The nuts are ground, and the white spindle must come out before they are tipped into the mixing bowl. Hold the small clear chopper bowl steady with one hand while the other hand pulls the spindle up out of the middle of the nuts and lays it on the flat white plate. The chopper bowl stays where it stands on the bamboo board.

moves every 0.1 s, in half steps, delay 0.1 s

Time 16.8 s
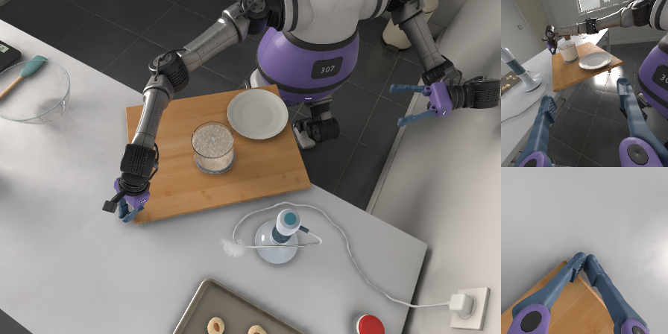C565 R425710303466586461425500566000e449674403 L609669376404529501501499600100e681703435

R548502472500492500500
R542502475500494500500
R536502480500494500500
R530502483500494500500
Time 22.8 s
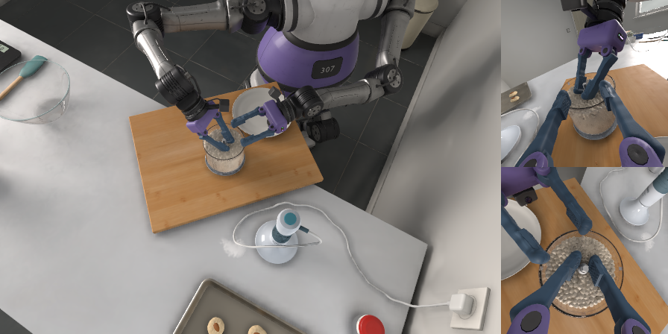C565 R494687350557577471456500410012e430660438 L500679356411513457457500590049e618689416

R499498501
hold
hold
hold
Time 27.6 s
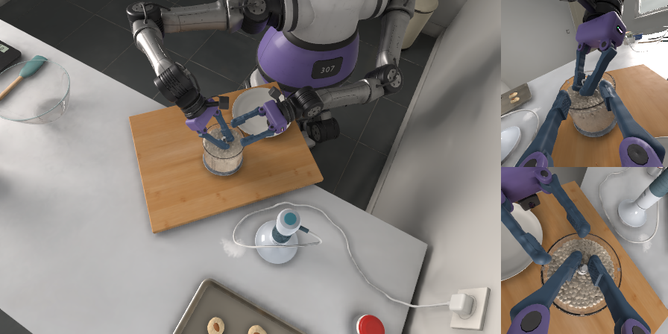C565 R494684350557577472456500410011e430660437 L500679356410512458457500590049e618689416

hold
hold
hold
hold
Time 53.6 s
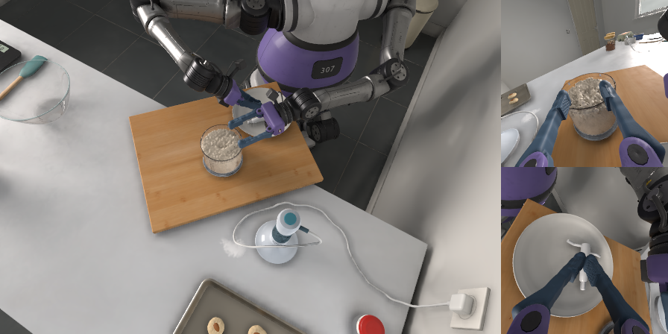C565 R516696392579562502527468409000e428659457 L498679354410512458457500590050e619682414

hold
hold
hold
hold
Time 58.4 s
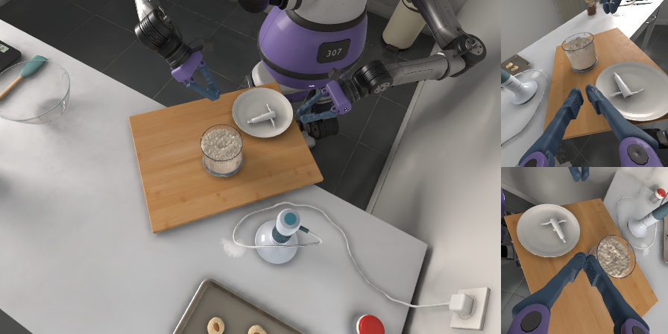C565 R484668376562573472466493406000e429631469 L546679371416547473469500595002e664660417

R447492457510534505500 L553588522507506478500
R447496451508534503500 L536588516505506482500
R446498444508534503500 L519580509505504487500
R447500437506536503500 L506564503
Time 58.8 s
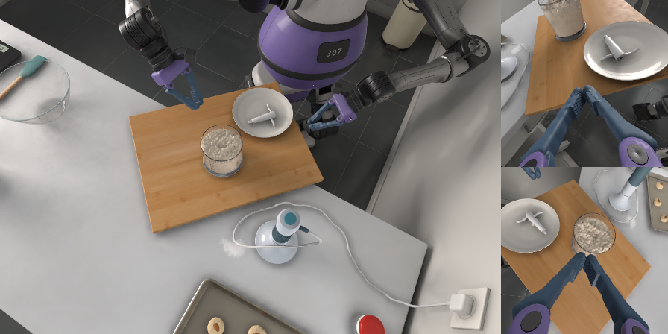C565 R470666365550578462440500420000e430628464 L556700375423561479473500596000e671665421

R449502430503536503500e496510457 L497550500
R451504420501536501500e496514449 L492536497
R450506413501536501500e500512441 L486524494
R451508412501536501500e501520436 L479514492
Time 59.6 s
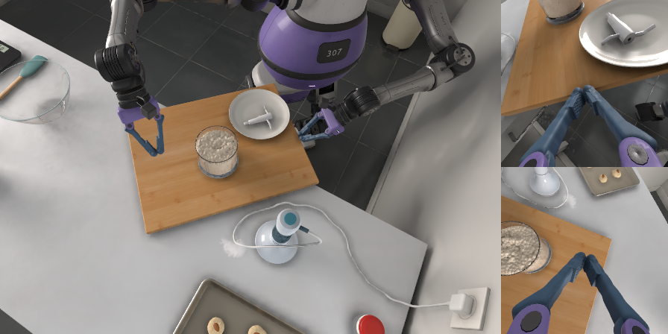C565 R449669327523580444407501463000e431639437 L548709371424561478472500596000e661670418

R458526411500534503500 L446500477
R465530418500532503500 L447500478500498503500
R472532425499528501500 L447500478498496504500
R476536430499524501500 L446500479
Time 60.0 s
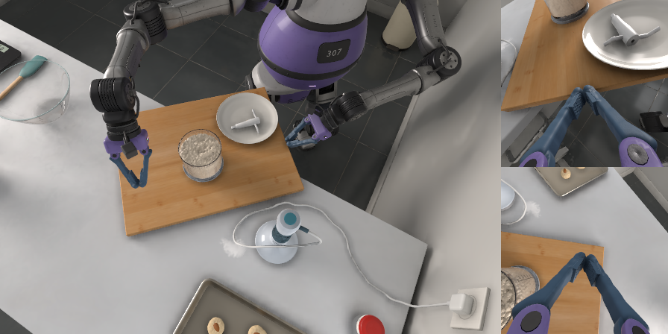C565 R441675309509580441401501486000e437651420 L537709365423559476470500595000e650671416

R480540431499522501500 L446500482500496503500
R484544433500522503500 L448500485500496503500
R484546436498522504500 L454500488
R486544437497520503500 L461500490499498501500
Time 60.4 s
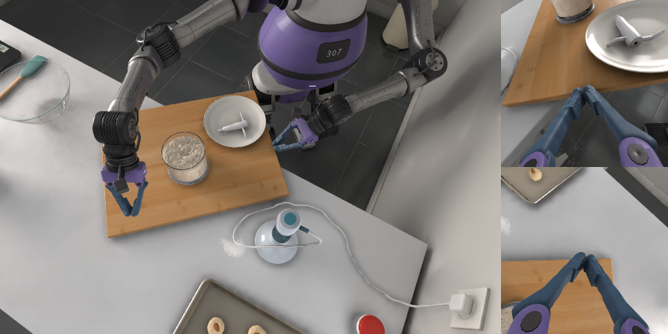C565 R437684297500580441400501501000e445655409 L528709362423559474468500595000e642671415

R488542443499518501500 L469498493
R492532456499514501500 L490492498500498503500
R494520470499510501500 L513482505
R498506486 L532472514499500501500
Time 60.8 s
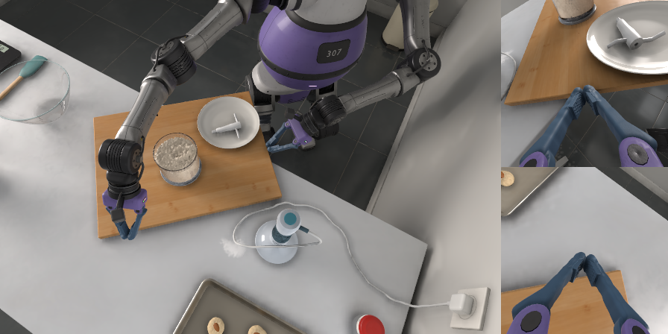C565 R435692286493580441401501513000e456657397 L525708361423558473466500594000e637671414

R502498493 L542462522e555478498
R499498499500500503500 L544452533e561468498
R500500500 L543446544
L539448545
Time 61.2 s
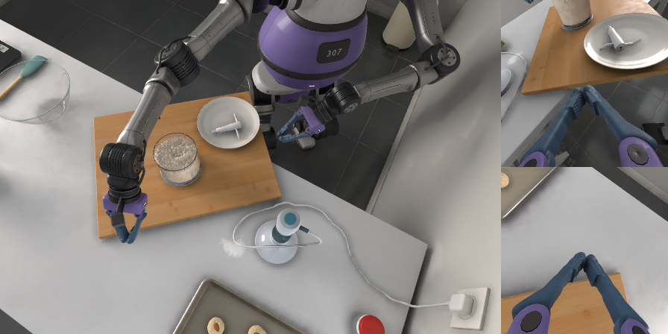C565 R434693285491580441401500515000e459657395 L535697369423557472466500594000e652664414

L532454541
L523466531
L515478519
L508490509
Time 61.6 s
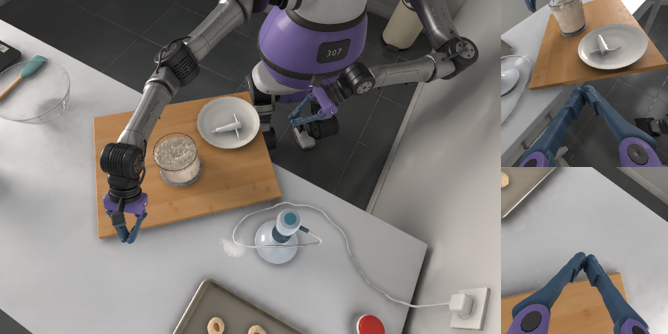C565 R435693285491580441401500515000e459657395 L540690375423557472466500594000e659661415

hold
hold
hold
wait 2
R499498501
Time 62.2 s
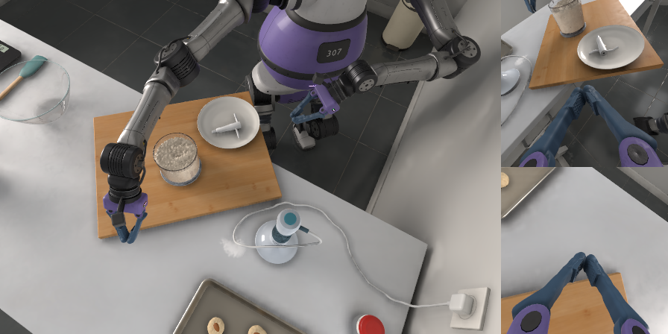C565 R435693285491580441401500515000e459657395 L541689376423557473467500594000e660661415

hold
hold
hold
hold
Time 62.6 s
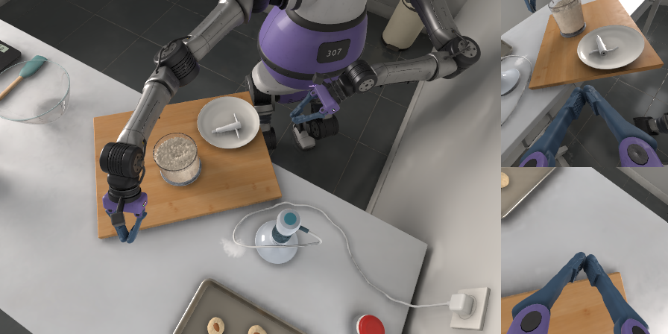C565 R434692285491580441401500515000e458657395 L541689376423557473467500594000e660661415

hold
hold
hold
hold
hold
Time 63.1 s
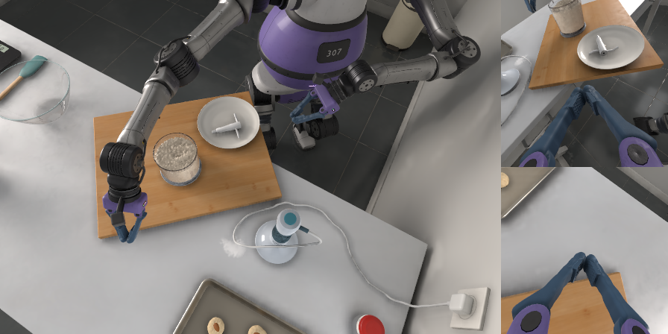C565 R434692285491580441401500515000e458657395 L541689376423557473467500594000e660661415

hold
hold
hold
hold
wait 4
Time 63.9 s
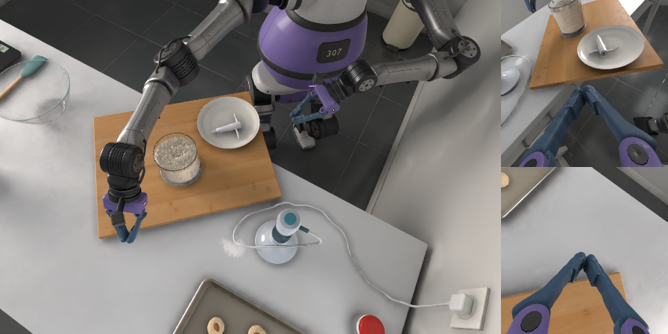C565 R434692285491580441401500515000e458657395 L541689376423557473467500594000e660661415

hold
hold
hold
hold
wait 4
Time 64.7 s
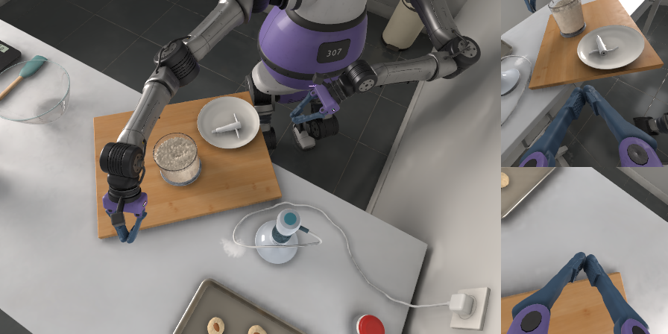C565 R434692285491580441401500515000e458657395 L541689376423557473467500594000e660661415

hold
hold
hold
hold
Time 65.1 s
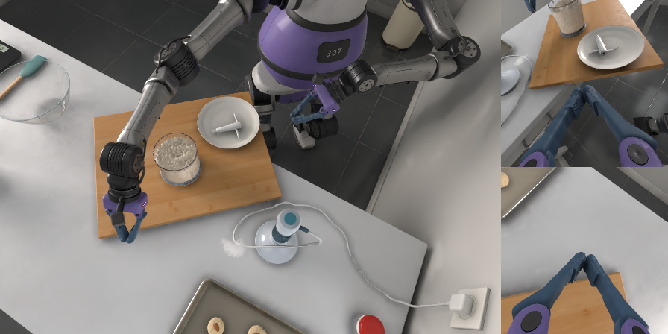C565 R434692285491580441401500515000e458657395 L541689376423557473467500594000e660661415

hold
hold
hold
hold
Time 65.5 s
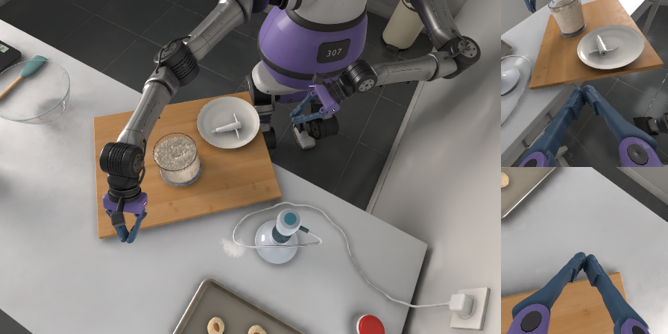C565 R434692285491580441401500515000e458657395 L541689376423557473467500594000e660661415

hold
hold
hold
hold
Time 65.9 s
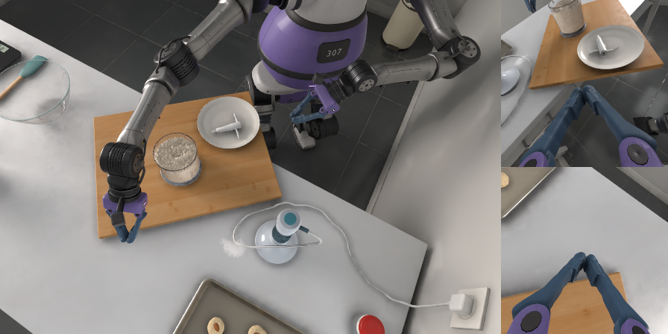C565 R434692285491580441401500515000e458657395 L541689376423557473467500594000e660661415

hold
hold
hold
hold
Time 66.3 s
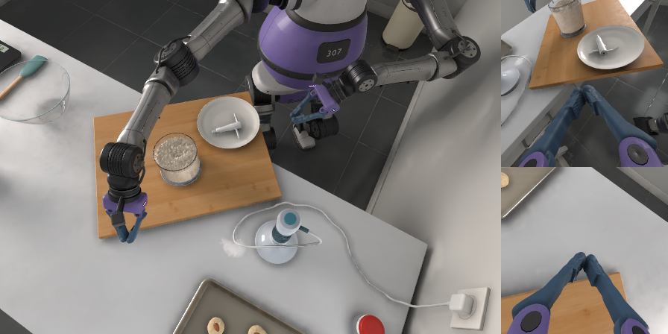C565 R434692285491580441401500515000e458657395 L541689376423557473467500594000e660661415

hold
hold
hold
hold
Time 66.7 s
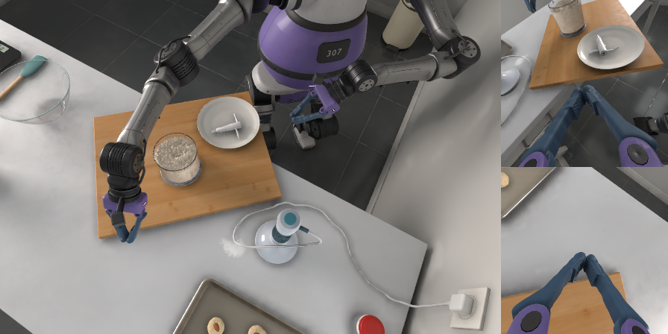C565 R434692285491580441401500515000e458657395 L541689376423557473467500594000e660661415

hold
hold
hold
hold
hold
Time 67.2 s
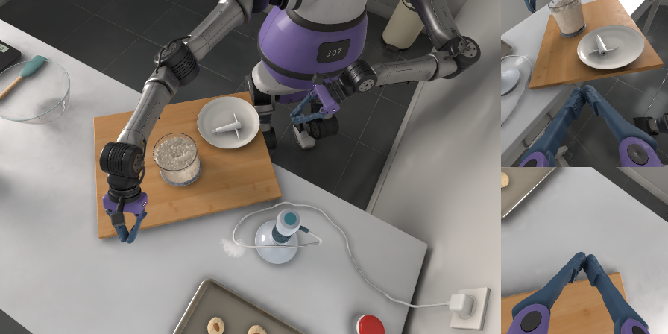C565 R434692285491580441401500515000e458657395 L541689376423557473467500594000e660661415

hold
hold
hold
hold
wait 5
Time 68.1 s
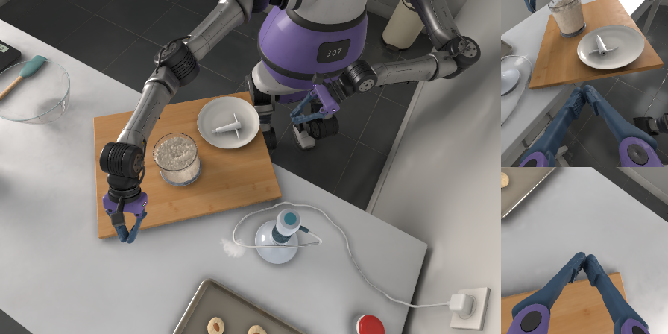C565 R434692285491580441401500515000e458657395 L541689376423557473467500594000e660661415

hold
hold
hold
hold
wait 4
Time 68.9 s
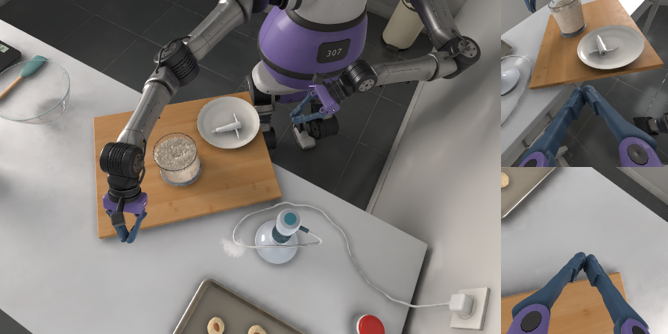C565 R434692285491580441401500515000e458657395 L541689376423557473467500594000e660661415

hold
hold
hold
hold
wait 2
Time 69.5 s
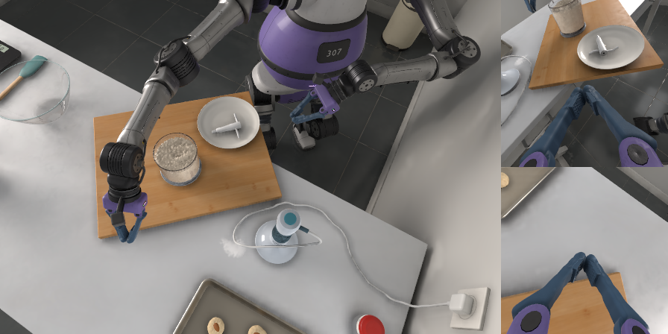C565 R434692285491580441401500515000e458657395 L541689376423557473467500594000e660661415

hold
hold
hold
hold
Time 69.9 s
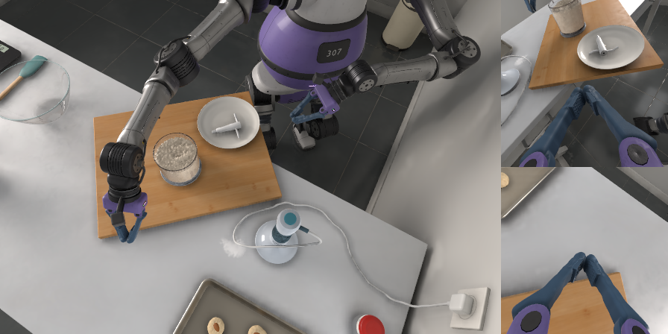C565 R434692285491580441401500515000e458657395 L541689376423557473467500594000e660661415

hold
hold
hold
hold
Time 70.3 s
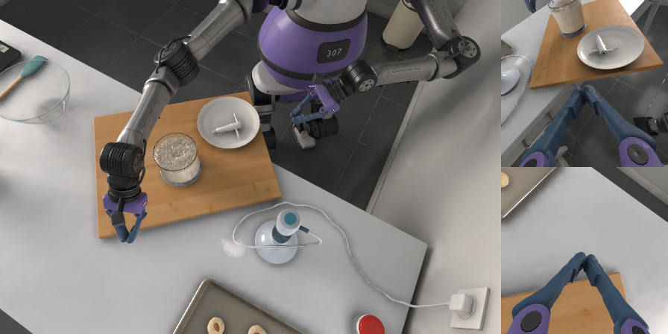C565 R434692285491580441401500515000e458657395 L541689376423557473467500594000e660661415

hold
hold
hold
hold
hold
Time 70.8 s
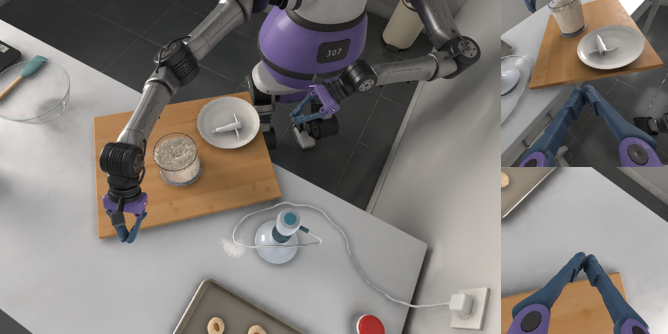C565 R434692285491580441401500515000e458657395 L541689376423557473467500594000e660661415

hold
hold
hold
hold
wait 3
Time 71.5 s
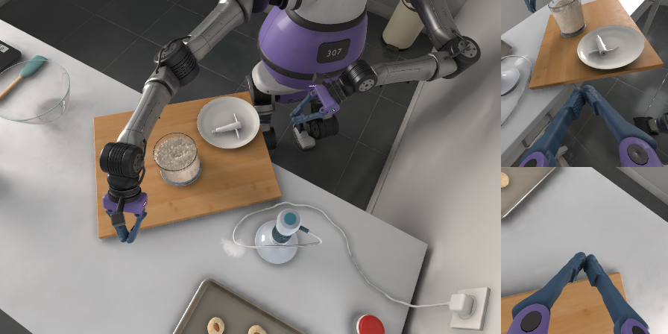C565 R434692285491580441401500515000e458657395 L541689376423557473467500594000e660661415

hold
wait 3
R501516501
R501532501500498500500
R501550501501496499500
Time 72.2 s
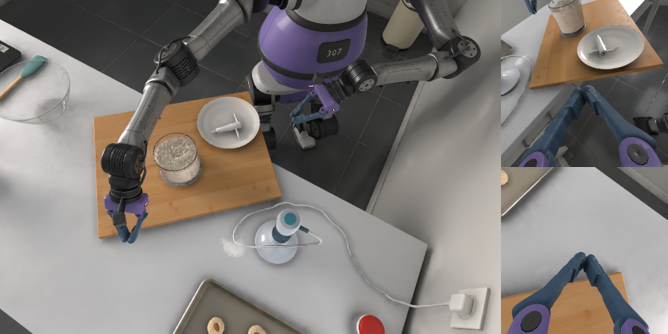C565 R435696285491580441401500514000e458658395 L541689376423557473467500594000e660661415

R503560503501496499500
R501554504501496499500
R500542506
R498528510
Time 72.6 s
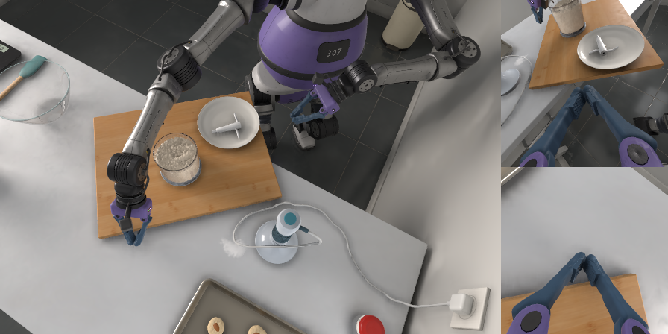C565 R435706286494581441401500511000e459661395 L541689376423557473467500594000e660661415

R495520518501500501500
R486510523
R479502527
R472498531503500500500
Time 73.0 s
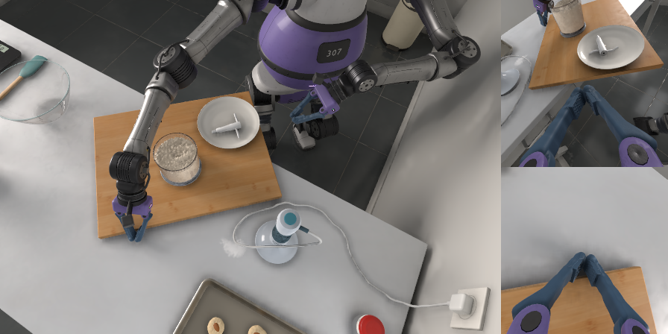C565 R433710290493581442401500511000e456664399 L541689376423557473467500594000e660661415

R464502538507502499500
R460502542
R459502544504502499500
R460502545506502500500
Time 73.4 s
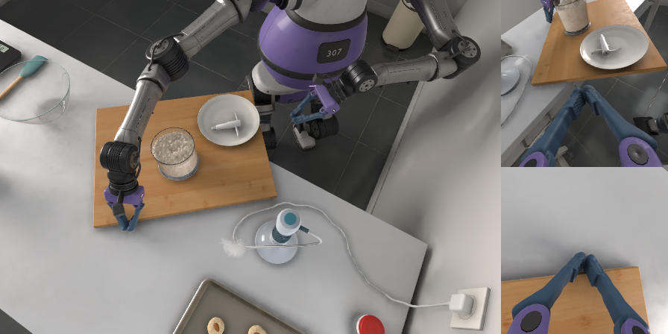C565 R426710297493582444401500512000e450663405 L541689376423557473467500594000e660661415

R463502545506502500500 L498500504
R464502547506502500500 L494498517501506499500
R465502548506502500500 L489498532500512497500
R470500547504500499500 L479496552499520496500
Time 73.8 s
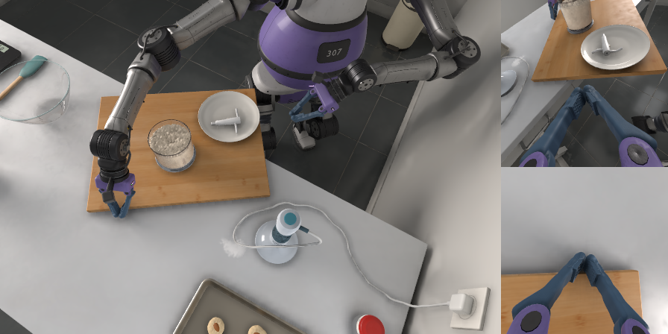C565 R418710308493584447401500513000e442660415 L540689379422558476471500596000e660660415

R471500548506500497500 L473494571500528494500
R473500547507502499500 L470494582502532493500
R475500547 L467494588502534493500
R480500543503502500500 L464498588502534493500
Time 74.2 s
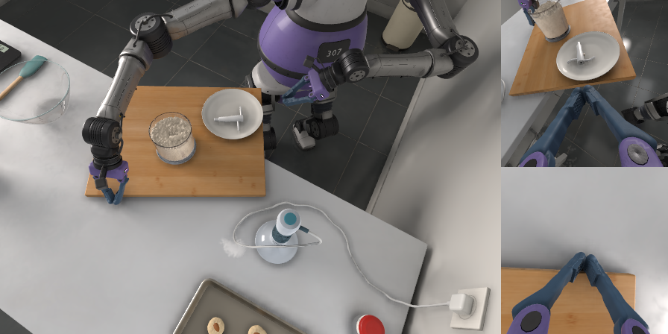C565 R413710317493586450401500514000e436655423 L533688397422562495494501600000e655659414

R481500542504502499500 L462502586499534493500
R484500536 L461508576499532493500
R488498528503500500500 L460514569500530492500
R492488512 L456518565499528490500
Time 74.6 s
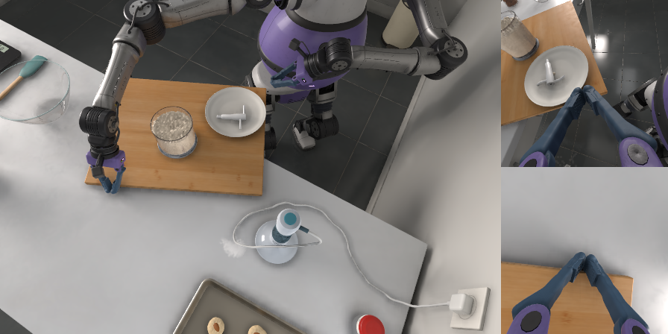C565 R410710324493587451401500515000e433649428 L524689414427566514519500598000e645659412

R494474497 L455522560498526491500
R496456487 L457524556498526491500
R501444483 L460522551498524491500
R502434493499502501500 L469516540499518493500
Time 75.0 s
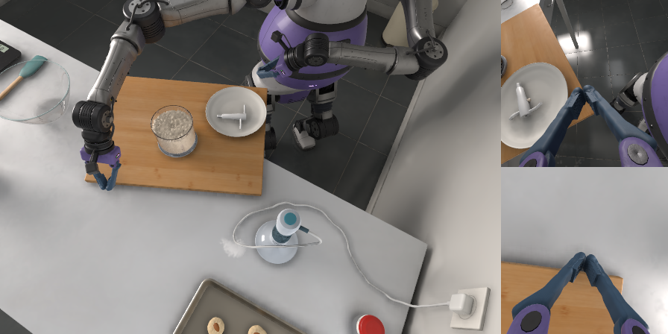C565 R409701323493587452401500515000e434650427 L515694427435572526538500593000e630659412

R506428503496502501500 L481512526499512496500
R508418517490502501500 L491506511499506499500
R510414526489502502500 L497502503
R510422529490502501500
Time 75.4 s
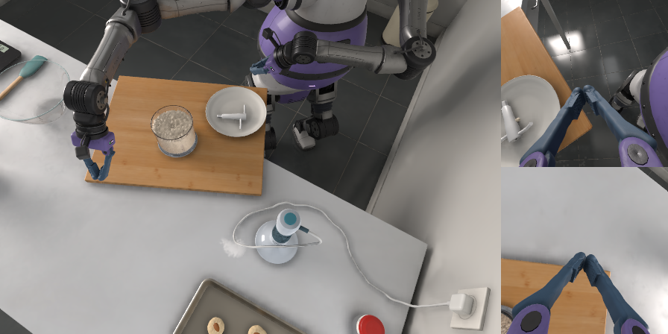C565 R411686325491584447401499516000e432644431 L512696430438573529543500590000e626660412

R509436524492502500500e493458539
R505456517494502500500
R502472511497502500500
R503488506497500500500
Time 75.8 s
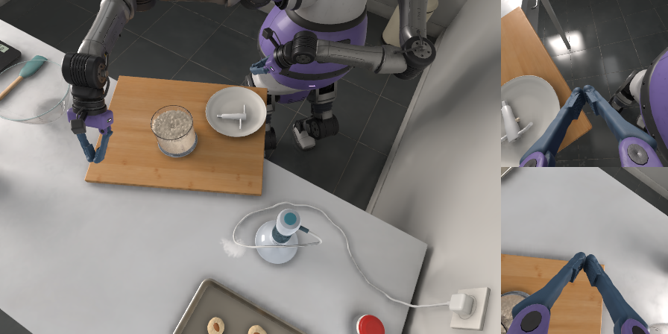C565 R412673330489581443402500518000e430633441 L512696430438573529543500590000e626660412

hold
hold
hold
hold
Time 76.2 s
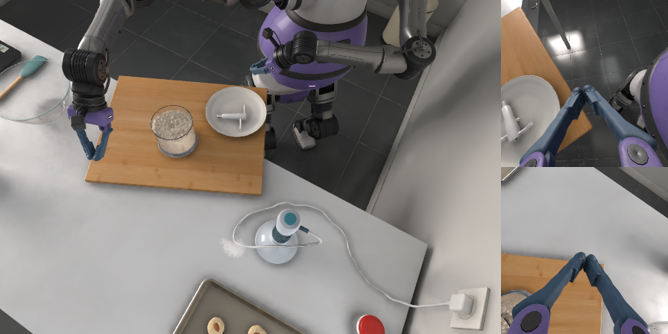C565 R413672330489581442402500518000e430632441 L512696430438573529543500590000e626660412

hold
hold
hold
hold
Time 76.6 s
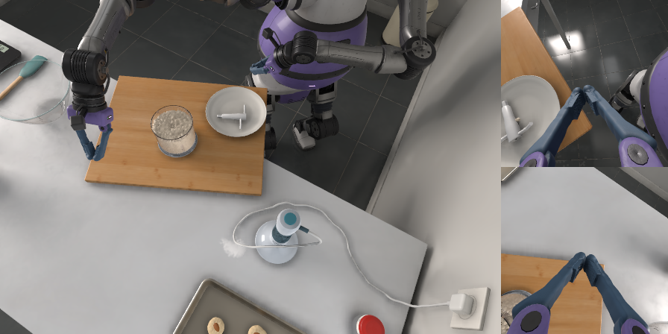C565 R413672330489581442402500518000e430632441 L512696430438573529543500590000e626660412

hold
hold
hold
hold
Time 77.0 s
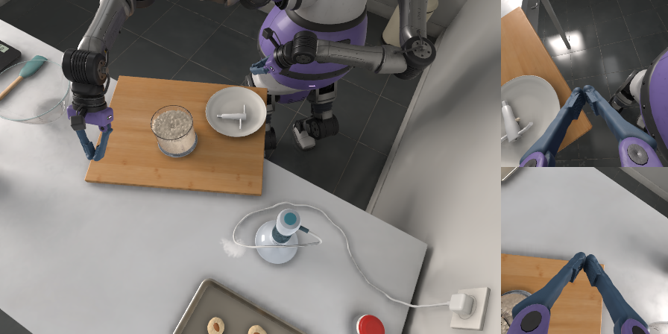C565 R412672330489581442402500518000e430632441 L512696430438573529543500590000e626660412

hold
hold
hold
hold
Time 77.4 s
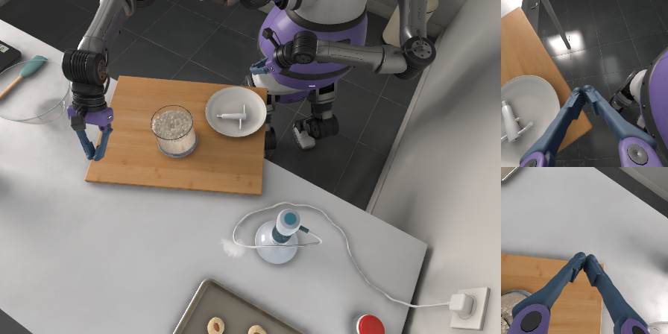C565 R413672330489581442402500518000e430632441 L512696430438573529543500590000e626660412

hold
hold
hold
hold
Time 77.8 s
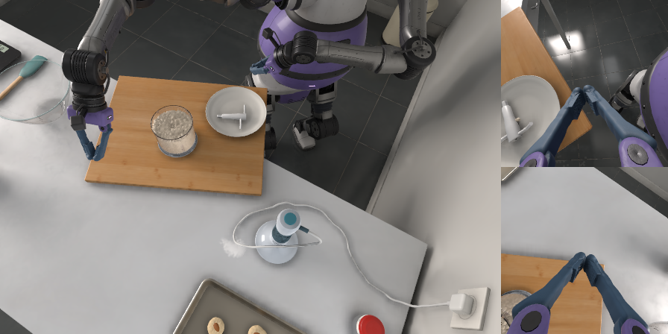C565 R413672330489581442402500518000e430632441 L512696430438573529543500590000e626660412

hold
hold
hold
hold
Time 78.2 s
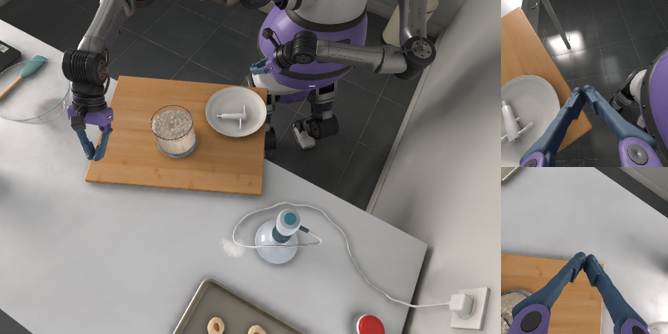C565 R413672330489581442402500518000e430632441 L512696430438573529543500590000e626660412

hold
hold
hold
hold
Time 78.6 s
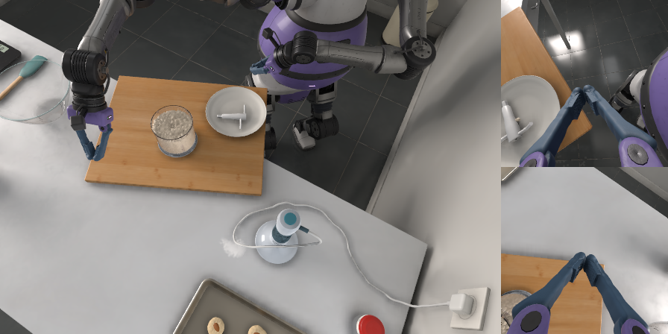C565 R413672330489581442402500518000e430632441 L512696430438573529543500590000e626660412

hold
hold
hold
hold
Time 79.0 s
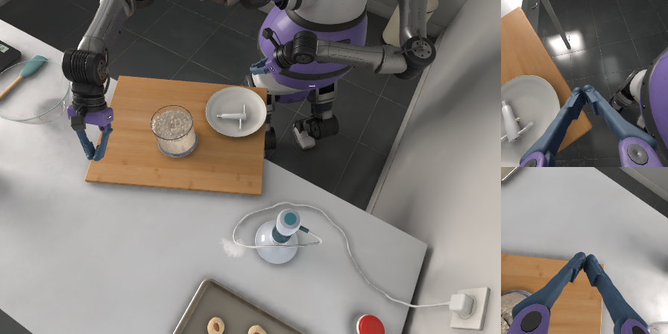C565 R413672330489581442402500518000e430632441 L512696430438573529543500590000e626660412

hold
hold
hold
hold
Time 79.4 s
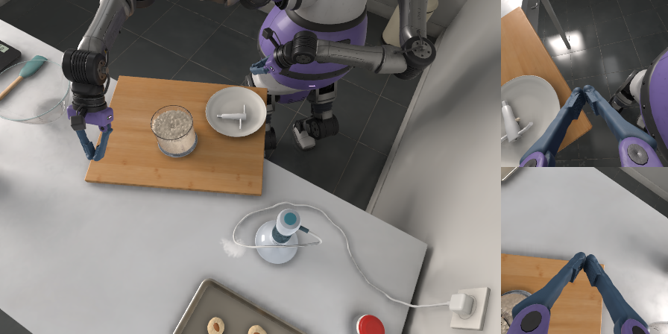C565 R413672330489581442402500518000e430632441 L512696430438573529543500590000e626660412

hold
hold
hold
hold
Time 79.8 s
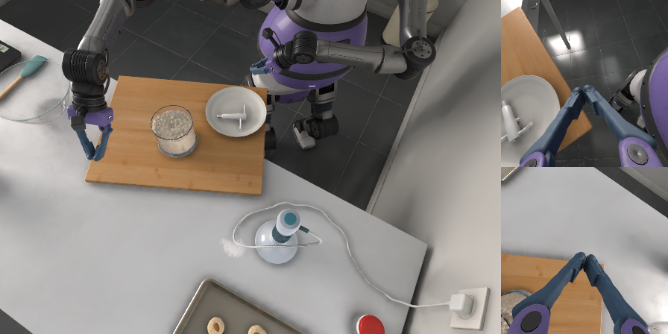C565 R413672330489581442402500518000e430632441 L512696430438573529543500590000e626660412

hold
hold
hold
hold
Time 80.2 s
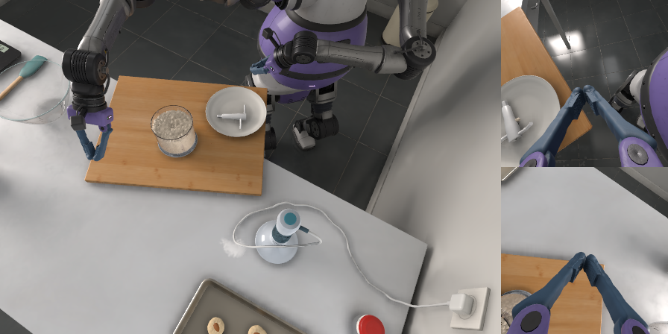C565 R413672330489581442402500518000e430632441 L512696430438573529543500590000e626660412

hold
hold
hold
hold
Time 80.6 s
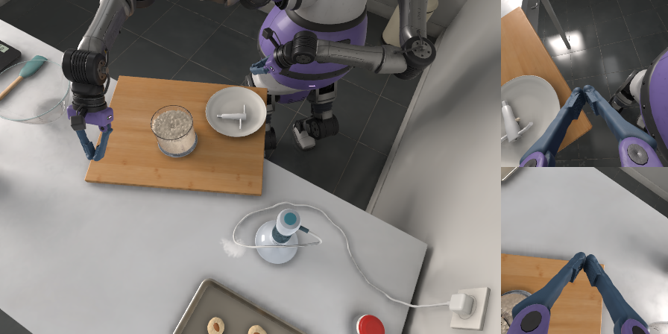C565 R413672330489581442402500518000e430632441 L512696430438573529543500590000e626660412

hold
hold
hold
hold
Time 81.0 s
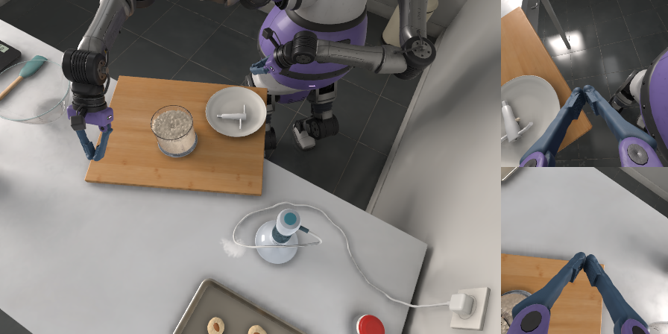C565 R413672330489581442402500518000e430632441 L512696430438573529543500590000e626660412

hold
hold
hold
hold
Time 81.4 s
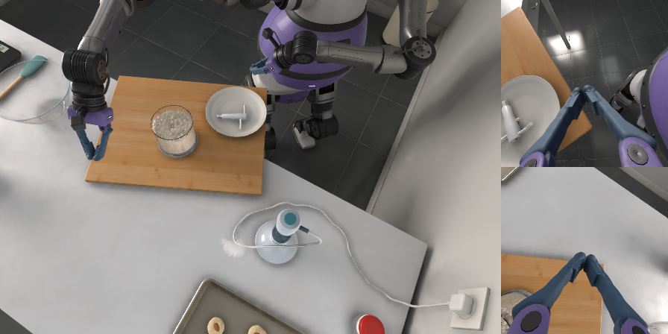C565 R413672330489581442402500518000e430632441 L512696430438573529543500590000e626660412

hold
hold
hold
hold
